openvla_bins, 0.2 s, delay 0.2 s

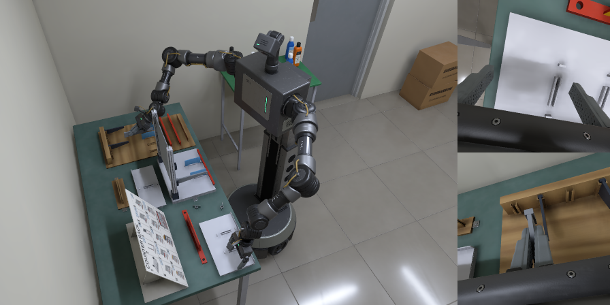R -564 -111 2123, -76 64 13, -41 -62 67, 5. L 28 464 1673, -32 68 66, -37 -73 58, 110. Base. Camera 2428, 3 -70 -72

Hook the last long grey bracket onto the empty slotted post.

162 121 119 126 127 127 1 128 128 128 128 128 128 254 128 128 128
